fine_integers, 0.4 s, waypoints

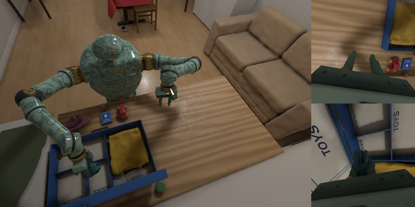R 714 -219 921, 40 -1 -92, -92 -1 -40, 17. L 491 241 990, 16 -5 -99, -16 -99 3, 41. Base. Camera 891 32 1677, -51 19 -84, 30 95 4
71442,-21869,92063,-20045,19919,-4236,1653,49111,24095,99005,30813,-2465,2524,4051,0,0,0

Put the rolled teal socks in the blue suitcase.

75312,-21816,83859,-19804,19708,-4510,1481,49105,24075,99015,30812,-2469,2534,4051,18,-20,1
